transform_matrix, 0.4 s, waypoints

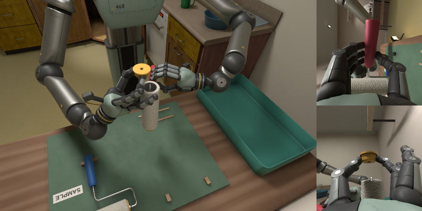R 567 -115 358, 6 64 77, 100 -9 0, 30, tips 0 -26 145, 23 80 145, 0 22 146, -23 77 145. L 443 -18 221, -45 -89 -4, 2 4 -100, 21, tips 0 22 144, 23 -17 146, 0 -17 146, -23 -17 146. Base. Camera 949 -224 677, -62 27 -74, 37 93 3
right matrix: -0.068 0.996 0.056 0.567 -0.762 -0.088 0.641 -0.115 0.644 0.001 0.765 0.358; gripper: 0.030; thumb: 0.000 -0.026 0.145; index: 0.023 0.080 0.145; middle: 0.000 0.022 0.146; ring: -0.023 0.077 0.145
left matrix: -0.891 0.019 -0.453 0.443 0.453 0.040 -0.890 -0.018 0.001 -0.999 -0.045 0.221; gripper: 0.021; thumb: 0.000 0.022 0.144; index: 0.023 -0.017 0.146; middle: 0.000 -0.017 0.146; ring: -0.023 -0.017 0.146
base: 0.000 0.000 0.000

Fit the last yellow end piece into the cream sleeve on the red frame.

right matrix: -0.071 0.996 0.059 0.568 -0.760 -0.092 0.644 -0.100 0.646 0.001 0.763 0.357; gripper: 0.015; thumb: 0.000 -0.010 0.140; index: 0.023 0.079 0.145; middle: 0.000 0.000 0.138; ring: -0.023 0.078 0.145
left matrix: -0.891 0.018 -0.454 0.443 0.454 0.042 -0.890 -0.019 0.003 -0.999 -0.046 0.222; gripper: 0.007; thumb: 0.000 -0.009 0.128; index: 0.023 0.000 0.140; middle: 0.000 0.000 0.140; ring: -0.023 0.002 0.138
base: 0.000 0.000 0.001
